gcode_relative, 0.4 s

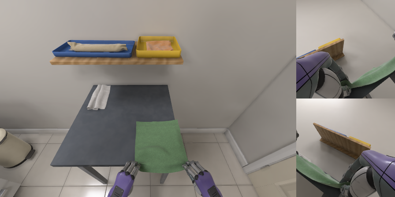R 303 -163 8, 75 36 -56, 50 24 83, 0, tips 15 44 122, 21 56 125, 5 54 124, -12 52 122. L 304 47 8, 75 -35 -56, -51 23 -83, 0, tips 15 -45 122, 20 -56 125, 4 -54 124, -12 -51 122. Base. Head 0 45. Camera 167 0 560, 71 0 -70, 0 -100 0

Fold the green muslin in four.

T1 G91 G1 X4.0 Y-0.8 Z10.4 A-1.5 B2.7 C1.2 S0.0
T2 G91 G1 X2.9 Y0.9 Z10.4 A1.0 B2.8 C-1.5 S0.0
